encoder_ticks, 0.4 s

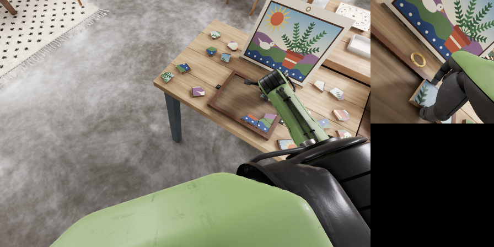R joints -1 40 94 -75 55, 437 -503 32, -10 -19 -98, 63 -77 8, 32, tips 15 14 124, 15 77 125, 6 45 63, -10 43 55. Torso joints 749. Base. Head -17 64. Camera 109 -18 683, 42 -13 -90, -30 -95 0
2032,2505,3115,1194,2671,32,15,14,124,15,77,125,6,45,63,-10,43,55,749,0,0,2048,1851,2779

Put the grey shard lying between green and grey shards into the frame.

2033,2504,3113,1194,2669,37,15,10,124,15,81,125,7,44,64,-10,42,56,749,0,0,2048,1851,2779
